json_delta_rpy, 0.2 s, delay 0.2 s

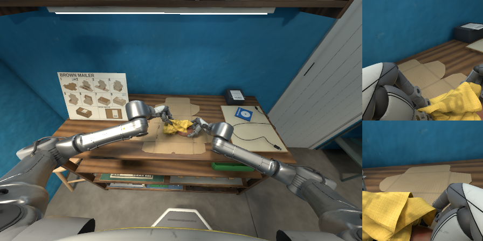R 589 -19 847, -2 71 -70, 100 2 0, 33, tips 12 13 134, 16 77 135, 7 48 68, -11 47 60. L 590 85 915, -1 -41 -91, -98 19 -7, 0, tips 18 -46 134, 27 -57 137, 7 -56 138, -11 -51 131. Base. Head 3 47. Camera 133 3 1429, 67 3 -74, 5 -100 0

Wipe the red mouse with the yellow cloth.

{"right": {"grip": 0.17}, "left": {"position": {"x": 3.9, "y": 48.9, "z": 15.2}, "thumb": {"thumb_x": 0.0, "thumb_y": -0.1, "thumb_z": -0.1}, "middle": {"middle_x": 0.5, "middle_y": -1.6, "middle_z": 0.3}}}
